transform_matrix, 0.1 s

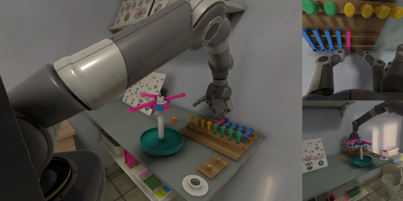R 538 -617 107, 24 -19 -95, 82 56 10, 19, tips 0 -22 175, 30 124 157, 0 20 178, -30 123 158. Base. Camera -177 -198 444, 94 -9 -33, -11 -99 -4
matrix: -0.513 0.823 0.244 0.538 0.807 0.559 -0.190 -0.617 -0.292 0.099 -0.951 0.107; gripper: 0.019; thumb: 0.000 -0.022 0.175; index: 0.030 0.124 0.157; middle: 0.000 0.020 0.178; ring: -0.030 0.123 0.158
base: 0.000 0.000 0.000

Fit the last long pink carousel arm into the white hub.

matrix: -0.522 0.815 0.251 0.541 0.800 0.570 -0.188 -0.633 -0.296 0.103 -0.950 0.087; gripper: 0.020; thumb: 0.000 -0.023 0.175; ring: -0.030 0.125 0.157
